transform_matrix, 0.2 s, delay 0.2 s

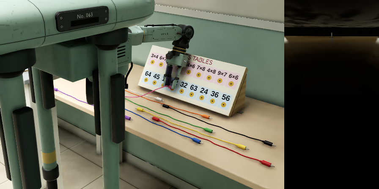R 784 140 77, -33 0 -95, 0 -100 0, 26. Base. Camera -395 -631 636, 72 57 -40, 63 -77 3
matrix: 0.945 -0.002 -0.327 0.784 -0.001 -1.000 0.003 0.140 -0.327 -0.003 -0.945 0.077; gripper: 0.026
base: 0.000 0.000 0.000

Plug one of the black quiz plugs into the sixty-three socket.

matrix: 0.947 0.162 -0.276 0.781 0.155 -0.987 -0.046 0.135 -0.280 0.001 -0.960 0.107
